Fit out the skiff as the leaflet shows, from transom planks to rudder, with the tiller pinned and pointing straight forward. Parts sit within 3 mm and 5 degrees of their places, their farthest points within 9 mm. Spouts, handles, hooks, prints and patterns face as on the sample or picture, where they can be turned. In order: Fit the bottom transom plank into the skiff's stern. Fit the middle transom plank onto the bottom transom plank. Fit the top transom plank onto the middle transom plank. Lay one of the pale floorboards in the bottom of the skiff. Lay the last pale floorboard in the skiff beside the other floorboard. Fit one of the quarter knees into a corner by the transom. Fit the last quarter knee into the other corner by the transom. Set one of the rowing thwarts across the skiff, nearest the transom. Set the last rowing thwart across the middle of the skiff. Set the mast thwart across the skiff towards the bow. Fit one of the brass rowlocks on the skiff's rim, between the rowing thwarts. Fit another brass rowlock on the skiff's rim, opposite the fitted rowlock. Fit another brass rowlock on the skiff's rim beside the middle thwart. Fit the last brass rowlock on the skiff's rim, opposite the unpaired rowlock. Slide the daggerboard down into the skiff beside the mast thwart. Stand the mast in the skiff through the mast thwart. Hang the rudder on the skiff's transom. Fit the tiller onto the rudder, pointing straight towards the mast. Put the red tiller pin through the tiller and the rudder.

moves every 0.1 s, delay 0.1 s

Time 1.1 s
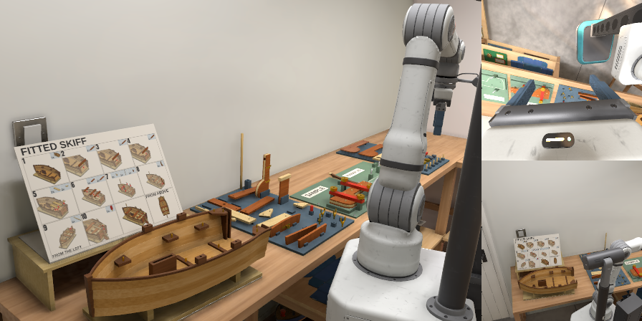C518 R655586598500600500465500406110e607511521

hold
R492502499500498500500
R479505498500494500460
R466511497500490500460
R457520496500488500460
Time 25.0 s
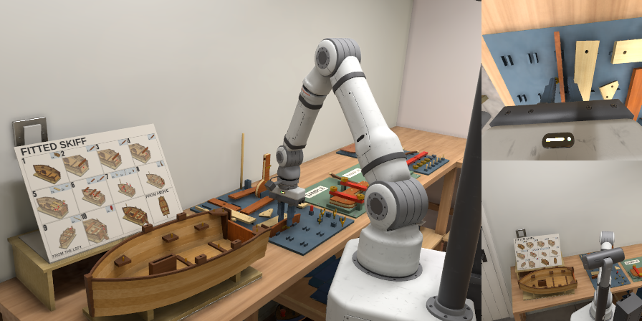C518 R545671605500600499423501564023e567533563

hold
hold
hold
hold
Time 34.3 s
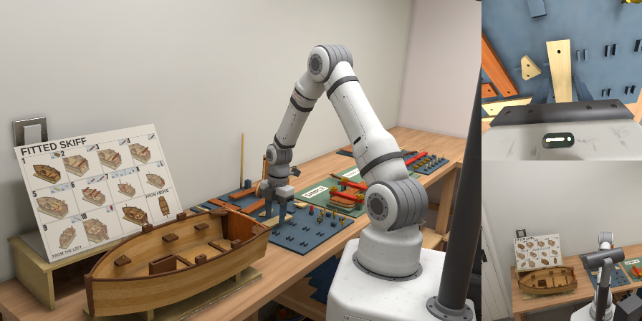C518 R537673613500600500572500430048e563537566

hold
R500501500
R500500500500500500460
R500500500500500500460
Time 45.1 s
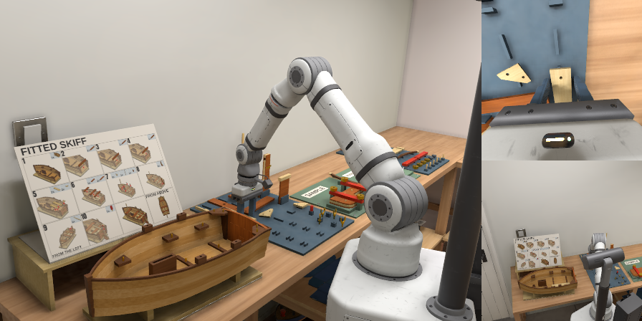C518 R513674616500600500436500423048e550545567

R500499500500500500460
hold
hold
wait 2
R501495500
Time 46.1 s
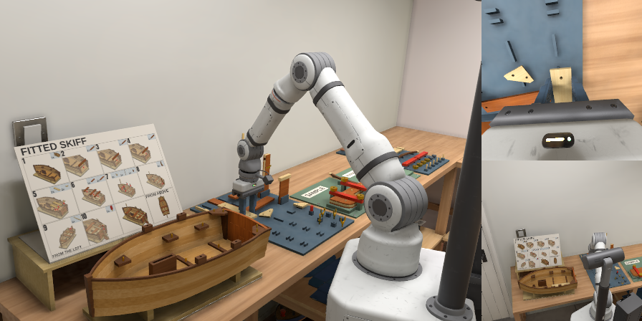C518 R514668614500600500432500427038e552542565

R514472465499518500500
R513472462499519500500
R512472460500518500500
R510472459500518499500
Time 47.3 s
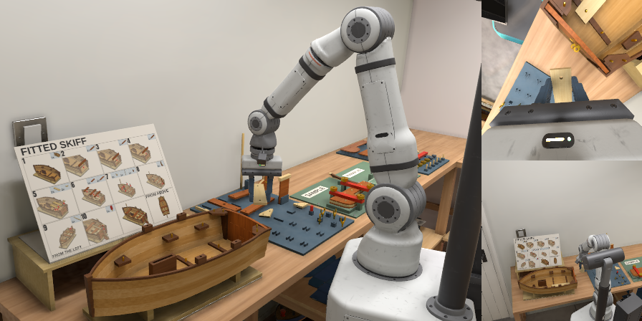C518 R520634564500600501400500500038e574513523

R478481461499519500500
R473484463499519500500
R469487464499519501500
R464492467499519501500
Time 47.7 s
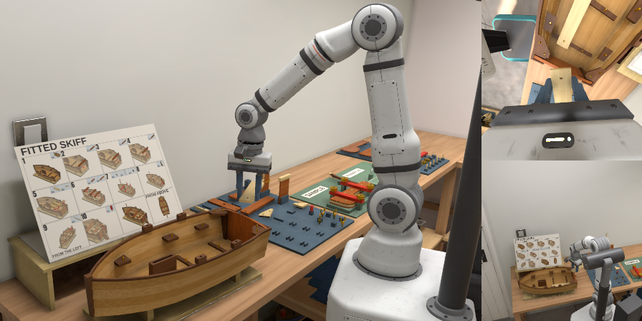C518 R510626547500600500404500527038e577511515

R462497469499518500500
R459504472500518500500
R458511475500519500500
R460519480500519501500
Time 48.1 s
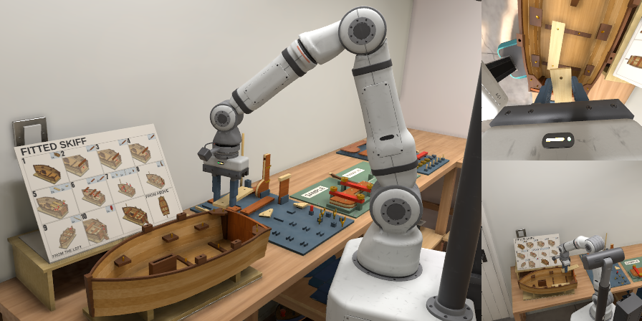C518 R494626534501600500415500552038e569513514

R462526485499518501500
R467535489499513501500
R472542491500507500500
R480546495
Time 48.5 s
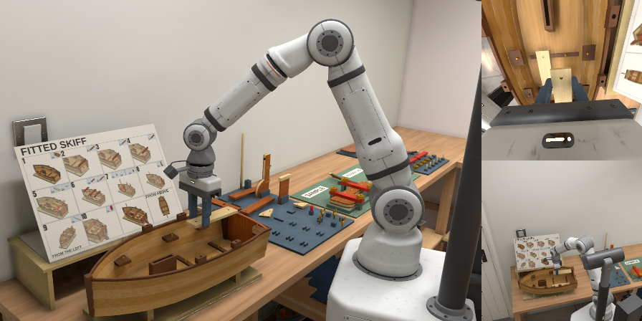C518 R479638527500600500429501570038e552520514

R488545497
R495534499500500501500
R499522500
R501512500
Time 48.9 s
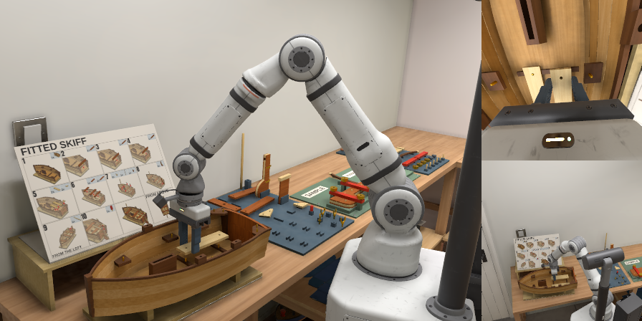C518 R474655526500600500429500571038e538529515

R501507501
hold
R500501500
hold
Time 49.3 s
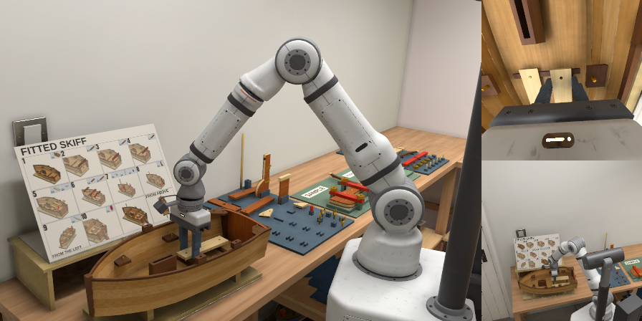C518 R474658526500600500429500571038e535530516

hold
hold
R500500500
R500503500
R500505500
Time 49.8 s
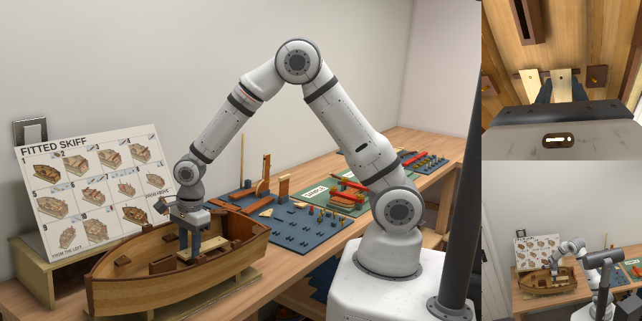C518 R474658526500600500429500571038e535531516

R499506500
R499505500
R500505500
R500505500
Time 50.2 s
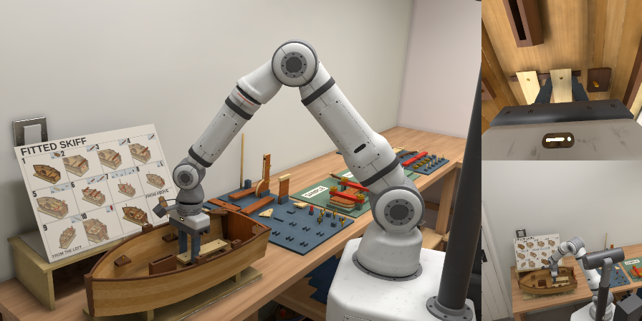C518 R474661526500600500429500571038e534532516

R500505500
hold
hold
R501501500500500500510
R501501500500500500508
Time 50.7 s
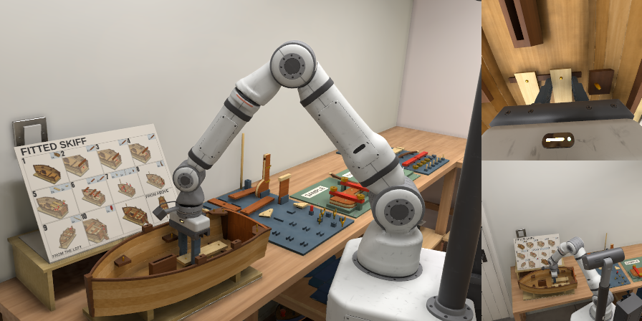C518 R473662526500600500429500571038e533533516

hold
hold
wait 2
R501495500
R501487500
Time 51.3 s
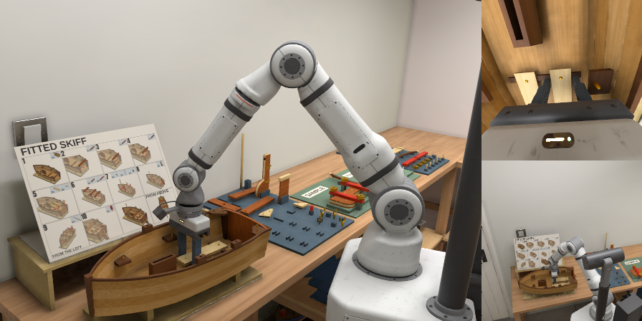C518 R473662526500600500429500571045e533533516

R503473501
R507462502500500500505
R518458505
R528459508
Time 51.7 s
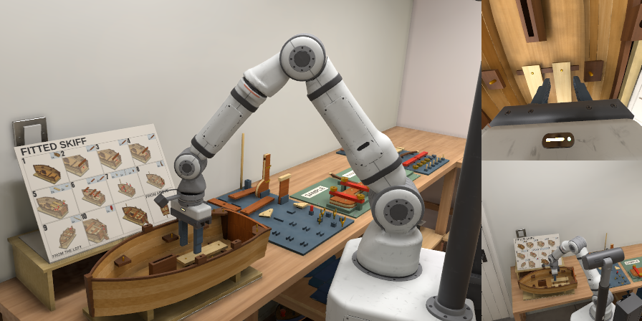C518 R475652527500600500429500571046e540527515

R537465513501498499500
R543473517501496497500
R546483522501495496500
R547489526502495496500
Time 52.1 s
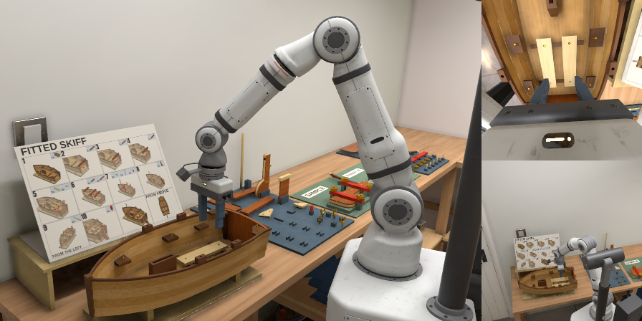C518 R490637532501600501427501569051e557517515

R546495529502495496500
R544500532502495496500
R541505537503494496500
R538508540503494496500
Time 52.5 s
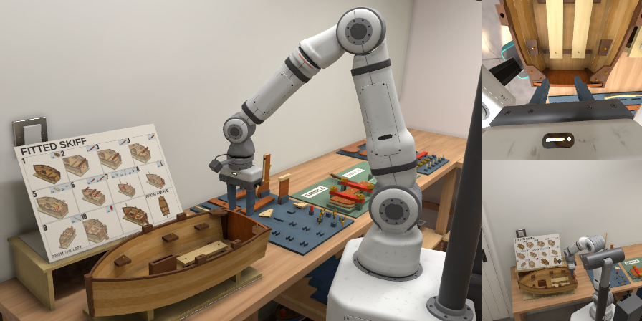C518 R509634544506600503423503563051e569513516

R534510541503495496500
R530513543503495496500
R526516546503494497500
R522517548503494497500
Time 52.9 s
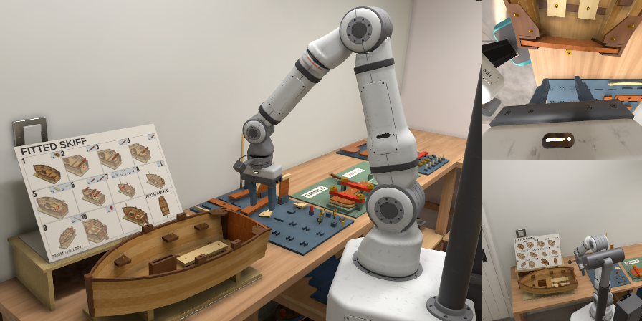C518 R524638562511599508418505557051e572513522

R518518550503495496500
R514520551503495496500
R509521551503494497500
R506522551503494497500
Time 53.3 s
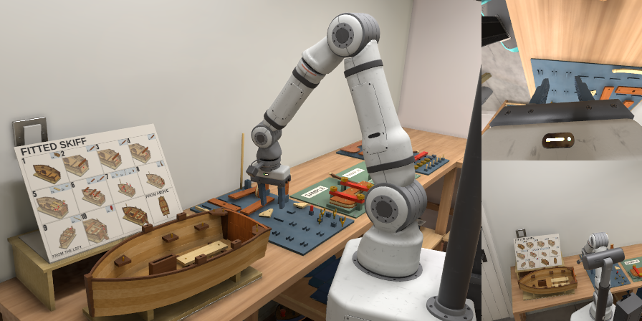C518 R532646583515598512414507551051e567518534

R502523551504495497500
R499523552504495497500
R495523551504494497500
R493524550503494497500
